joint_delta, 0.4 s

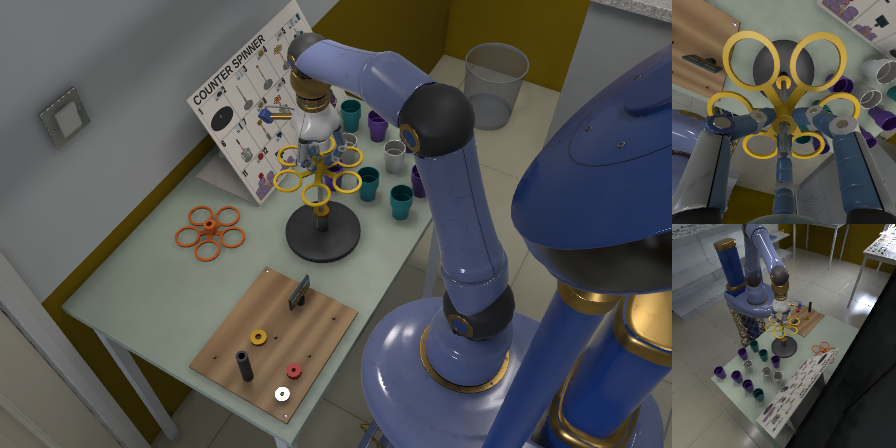R joints 9 16 -15 98 4 67 67, 464 -164 241, 0 -1 -100, -3 -100 1, 22, tips 0 -19 146, 16 10 146, -16 10 146. Torso joints 528. Base. Camera -27 550 1156, 33 -51 -79, -86 -51 -2

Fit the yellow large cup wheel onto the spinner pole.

R500500500501500499500487t500497499i493497497m507497497 B500500500
